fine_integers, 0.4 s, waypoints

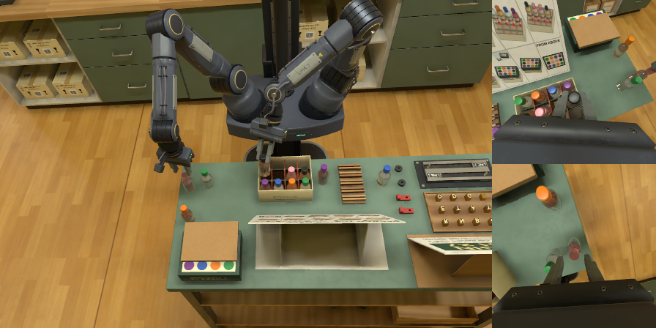R 392 -362 132, -1 0 -100, -25 -97 0, 40. L 383 -75 183, 52 -22 -83, -40 -92 0, 22. Base. Camera 1120 -7 1255, -55 -10 -83, -2 99 -10
39194,-36162,13189,31145,-4016,-137,3988,38318,-7530,18260,28343,-5903,8718,2159,0,0,0

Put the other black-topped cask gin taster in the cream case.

38989,-36161,11655,31174,-4024,35,3988,38291,-7534,15286,28342,-5899,8726,0,-1,0,0
